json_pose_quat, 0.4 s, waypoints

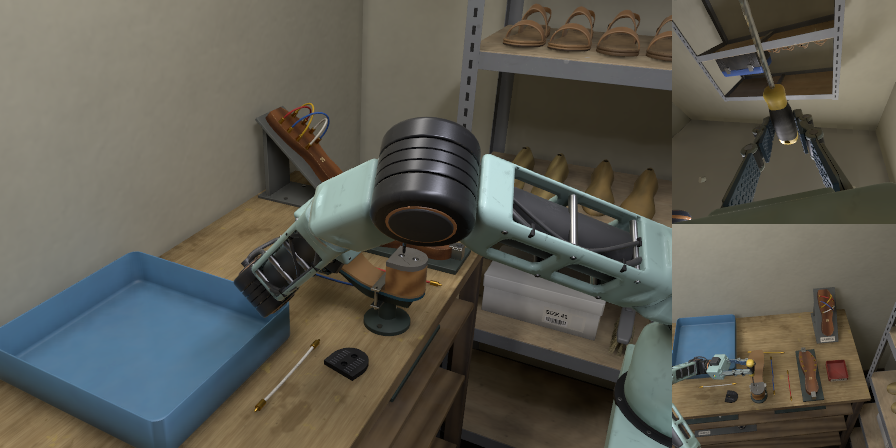R 450 -146 314, -34 -86 38, 93 -37 -1, 33. Base. Camera 127 677 657, 42 -79 -45, -88 -47 0
{"arm": {"position": [0.450, -0.146, 0.314], "rotation": [0.465, 0.458, 0.313, -0.690], "gripper": 0.033}, "base": [0.000, 0.000, 0.000]}

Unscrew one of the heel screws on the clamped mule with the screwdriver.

{"arm": {"position": [0.449, -0.147, 0.312], "rotation": [0.464, 0.459, 0.314, -0.689], "gripper": 0.028}}
